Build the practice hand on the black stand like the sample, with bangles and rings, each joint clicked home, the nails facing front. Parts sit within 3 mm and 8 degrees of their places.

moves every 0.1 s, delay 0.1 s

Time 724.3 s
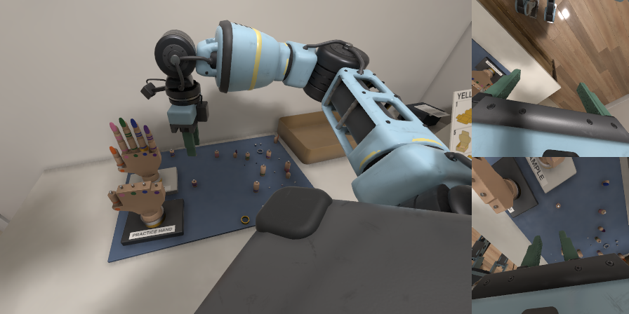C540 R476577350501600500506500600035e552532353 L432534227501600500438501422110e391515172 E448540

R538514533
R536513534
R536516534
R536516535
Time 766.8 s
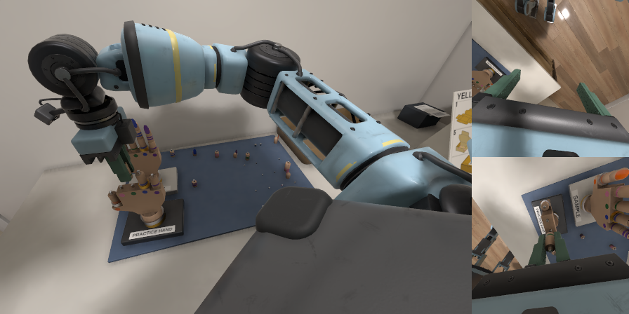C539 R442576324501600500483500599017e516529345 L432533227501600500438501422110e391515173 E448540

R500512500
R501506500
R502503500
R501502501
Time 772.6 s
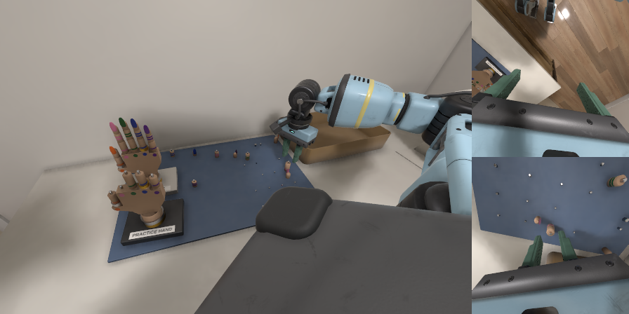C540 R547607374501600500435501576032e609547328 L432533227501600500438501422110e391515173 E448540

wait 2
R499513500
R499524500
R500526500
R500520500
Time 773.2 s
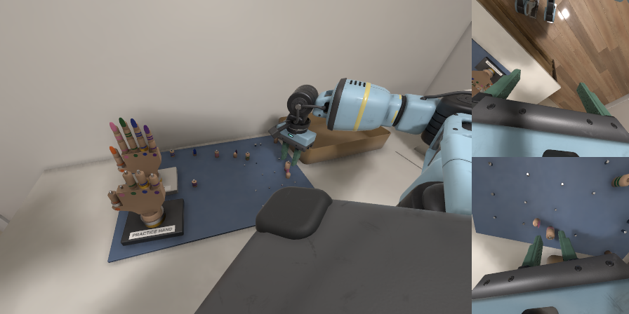C539 R547612374501600500435501576032e608547328 L432533227501600500438501422110e391515173 E448540

R501514500
R501509500
R500505500
hold
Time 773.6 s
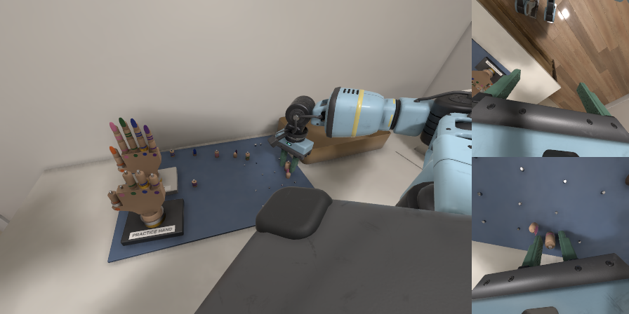C540 R547618374501600500435501576032e607547329 L432533227501600500438501422110e391515173 E448540

hold
R500500500501500500468
hold
hold
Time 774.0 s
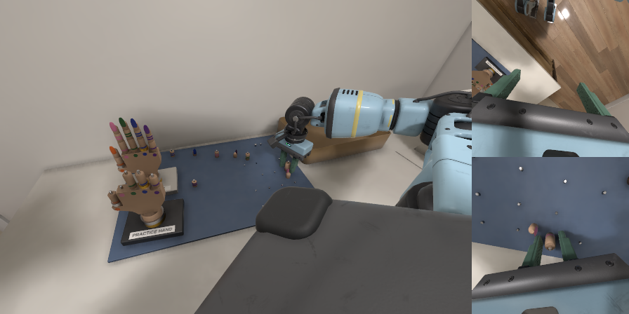C540 R547619374501600500435500576029e607547329 L432533227501600500438501422110e391515173 E448540

hold
hold
hold
R498486499
R494473497500501500500
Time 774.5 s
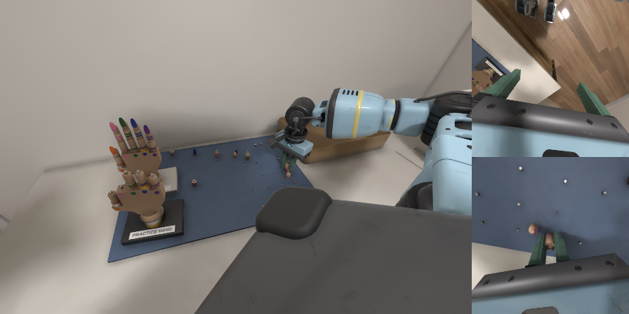C540 R547618374501600501435500576016e607547329 L432533227501600500438501422110e391515173 E448540

R485465492
R475463487499501499500
R467464484
R462466482500501500500
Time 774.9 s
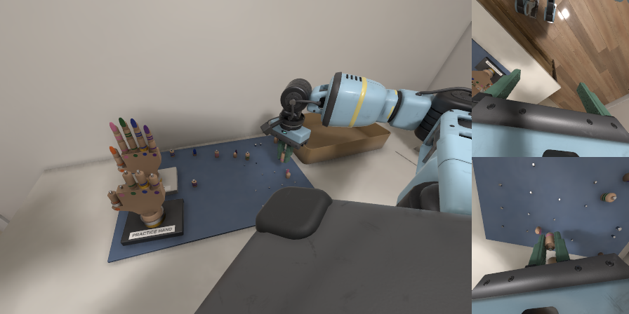C539 R539603370501600500437500577016e606546331 L432533227501600500438501422110e391515173 E448540

R461469481500501500500
R459471480500501500500
R458473480500502500500
R457475480
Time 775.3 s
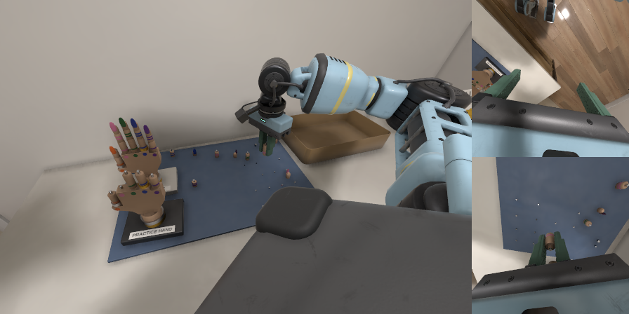C540 R521590362501600501438500579016e596544339 L432533227501600500438501422110e391515173 E448540

R457477479e462488519 Le500500499
R456478478500501500500
R456478478
R455481478499501500500
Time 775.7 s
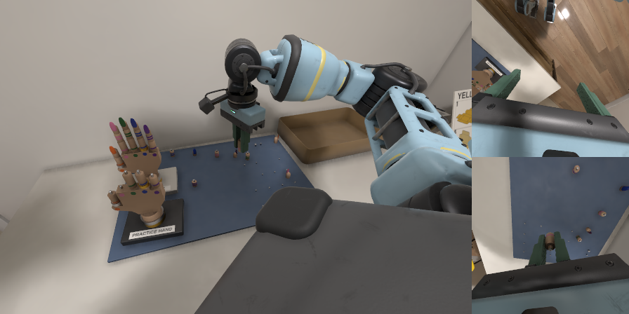C540 R502580353501600501440500580016e579540348 L432533227501600500438501422110e391515173 E448540

R454483478499501501500
R454484478500502501500
R455485478e452484502
R454486477500501500500
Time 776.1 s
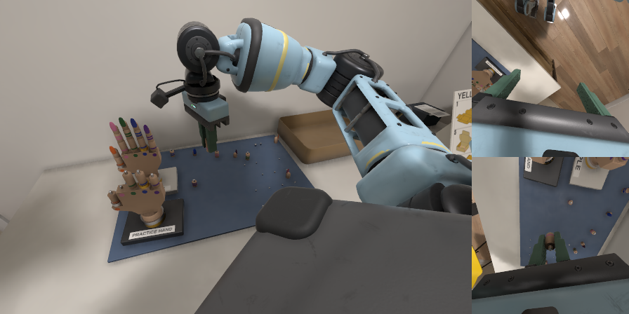C540 R482572344501600500441500581016e559535352 L432533227501600500438501422110e391515173 E448540

R454487477500501500500
R453489478
R452492477500501501500
R453494477
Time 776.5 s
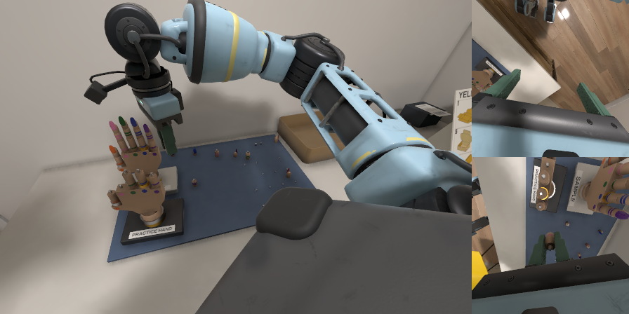C540 R461566334501600500442501582016e537528351 L432532227501600500438501422110e392515173 E448540

R453496477500501500500
R456499479500501500500
R464504483e467495484
R474506488501501501500
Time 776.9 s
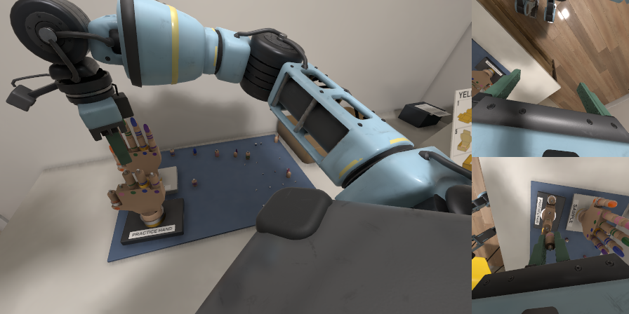C540 R442565325502600500444501583016e516525345 L432532227501600500438501422110e392515173 E448540

R486504493
hold
hold
hold
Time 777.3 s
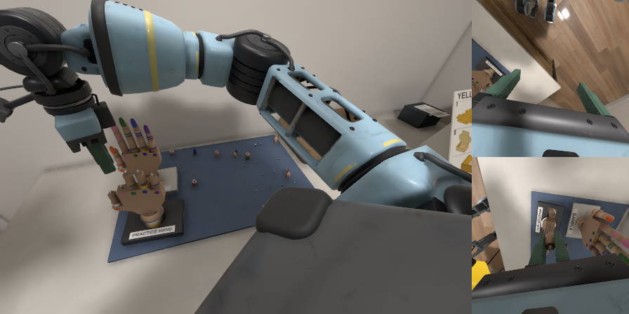C540 R436568323501600501444500583016e509525341 L432533227501600500438501422110e391515173 E448540

R500510500
R500521500
R501526501
R501523501
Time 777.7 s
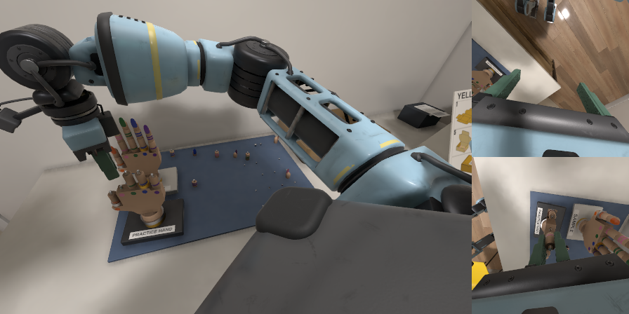C539 R436573323501600501444500583016e510528342 L432533227501600500438501422110e392515173 E448540

R500518500
R500512500
R501506500
R501503501
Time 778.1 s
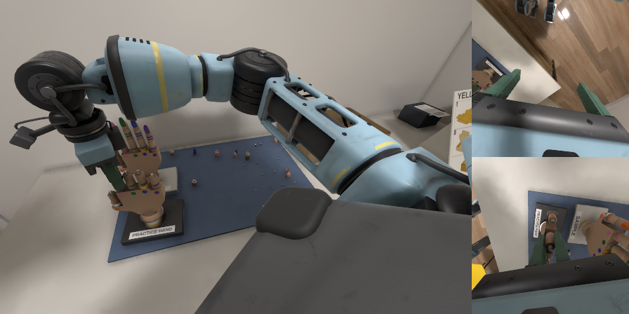C540 R436580323501600501444500583016e510532343 L432533227501600500438501422110e391515173 E448540

R500502501
R499502501
R499503500
R499503499
R500503499
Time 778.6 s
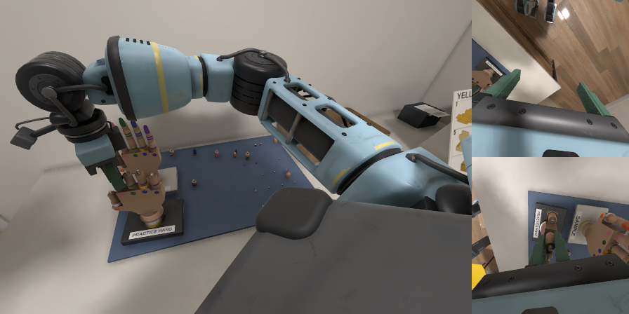C539 R436580323501600501444500583016e510532343 L432533227501600500438501422110e391515173 E448540

R501504499
R501507500
R500510501
R500510501
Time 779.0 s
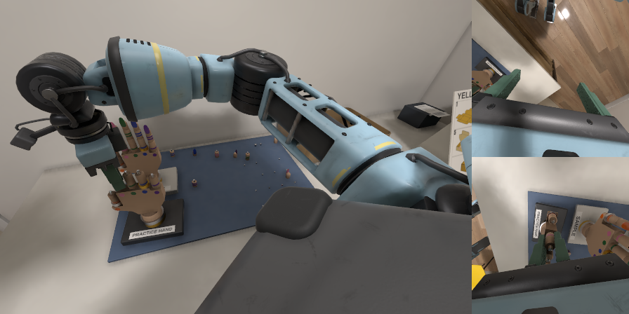C539 R436580323500600501444499583016e510532343 L432533227501600500438501422110e391515173 E448540

hold
hold
R500514500
R501519500
R501518501
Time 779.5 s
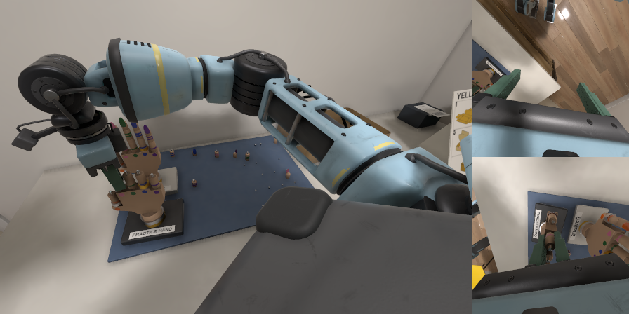C539 R436581323500600501444499583016e510533344 L432533227501600500438501422110e391515173 E448540

R501514501
R500507501
R500501500
R500499500
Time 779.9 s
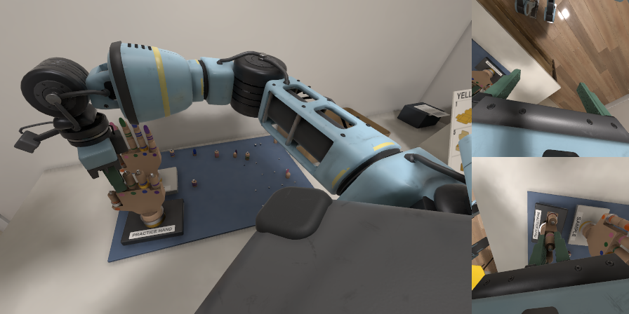C539 R436582323500600501444500583016e510533344 L432533227501600500438501422110e391515173 E448540

hold
hold
hold
hold
R500499500500500500518
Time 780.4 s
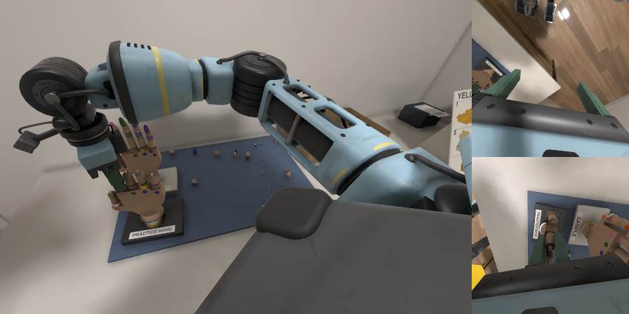C540 R436582323501600501444500583016e510533343 L432533227501600500438501422110e392515173 E448540

hold
hold
hold
R500493500
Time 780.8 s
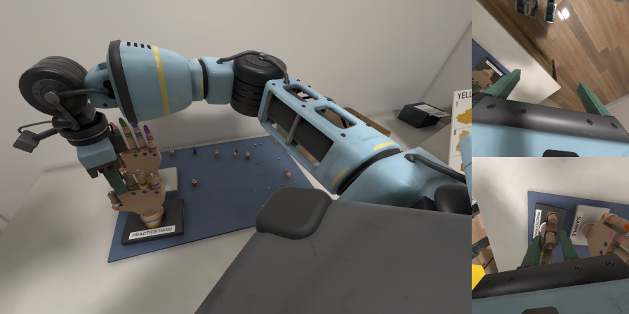C540 R436582323501600501444500583034e510533343 L432533227501600500438501422110e391515173 E448540

R500480500
R502466501500499500500
R504456502500496500500
R512455507500494500500
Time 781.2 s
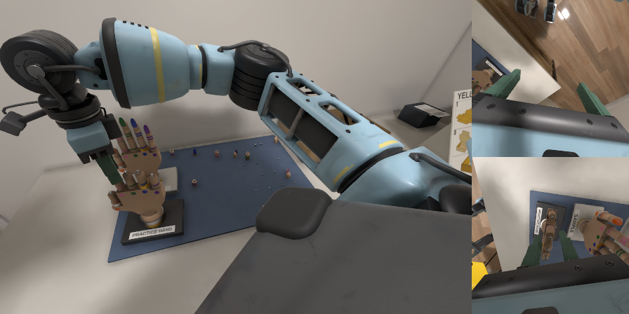C540 R437571323501600501443500582034e510529343 L432533227501600500438501422110e392515173 E448540

R524460514500493500500e522475504
R535471521500492500497e534477509
R541484525500491500500e541489513
R544497528499492499500
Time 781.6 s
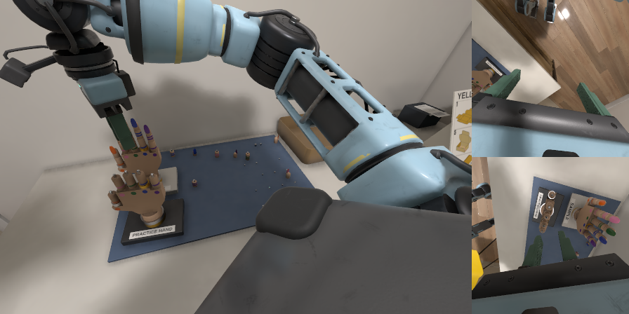C539 R448556330500600501434499575031e519519344 L432533227501600500438501422110e391515173 E448540

R544504530499492499500
R542508531500492500500
R542511531500491500500
R542514531500491499500
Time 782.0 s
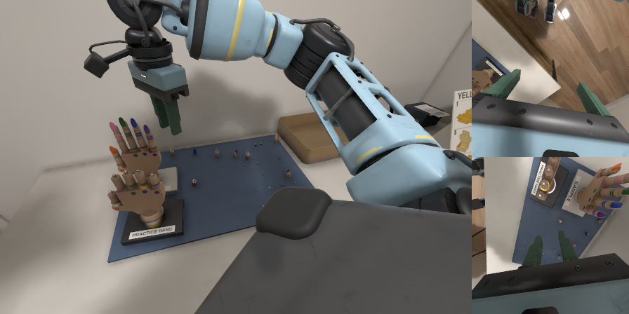C540 R467557343500600501425500566031e539523350 L432533227501600500438501422110e392515173 E448540

R540516531500492499500e541514504
R539517532500492500500e541512501
R538518532500492500500
R538519533500492500500
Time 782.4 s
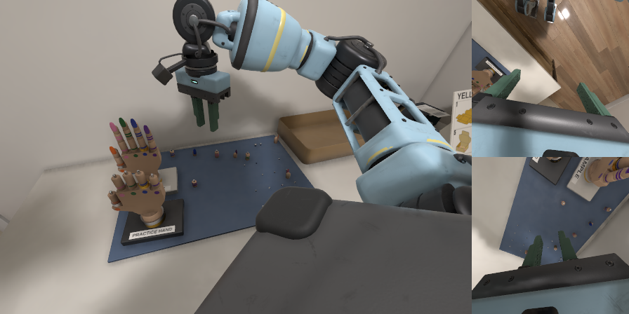C540 R485564356500600500417500556031e557529352 L432533227501600500438501422110e391515173 E448540

R537520533500491500500
R536520533500491500500
R536521534501492499500
R535522534501492499500
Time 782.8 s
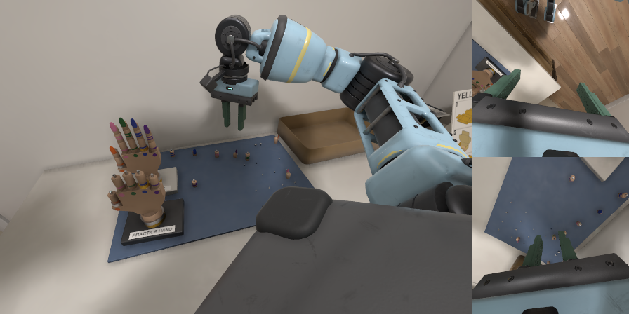C540 R502573370500600500411500545031e572536350 L432533227501600500438501422110e391515173 E448540

R534522534500492500500
R534523535500492500500
R534523535500491500500
R533523535500491500500
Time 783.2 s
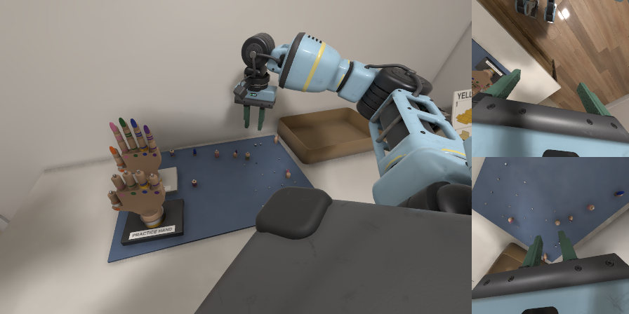C540 R517583385501600500406501534031e582541347 L432533227501600500438501422110e391515173 E448540

R531524536500491500500
R530525536501492500500
R531525536501492500500
R529525536500491500500
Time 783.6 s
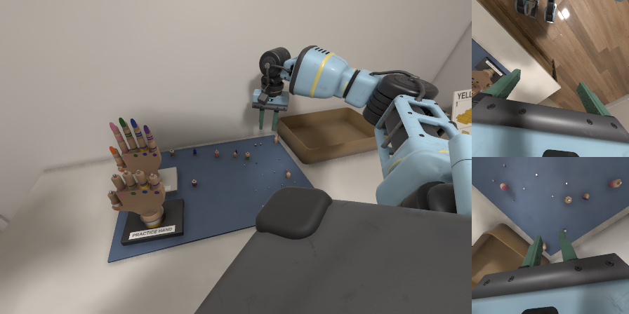C540 R532594400501600500402501522031e585543345 L432533227501600500438501422110e391515173 E448540

R527525535500491500500e491501505
R522524530501493500500e490500505
R516520524501495500500
R509514515501496499500
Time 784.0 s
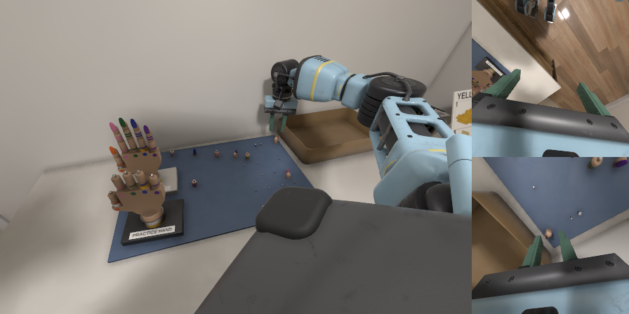C540 R543604413501600500401501510031e582544346 L432533227501600500438501422110e391515173 E448540

R504506507
hold
hold
hold
R499513500500501501500
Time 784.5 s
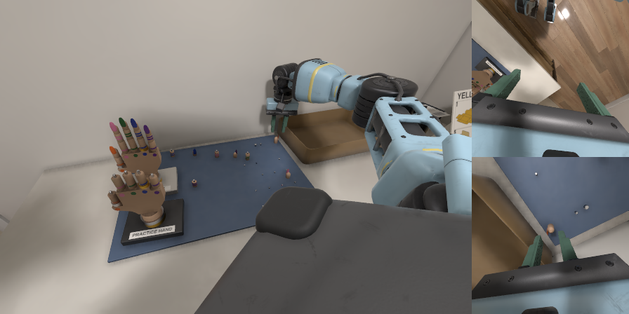C539 R545607416502600501400502507031e580545348 L432533227501600500438501422110e391515173 E448540

R499525500500502501500
R500527499
R500523500
R500517500
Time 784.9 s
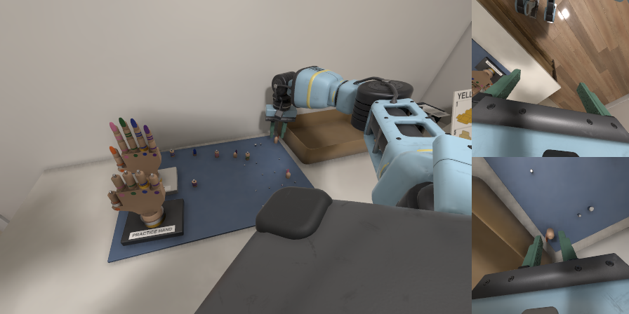C540 R545615416501600501400501509031e579547348 L432533227501600500438501422110e391515173 E448540

R499510499
R500504500
hold
R500500500
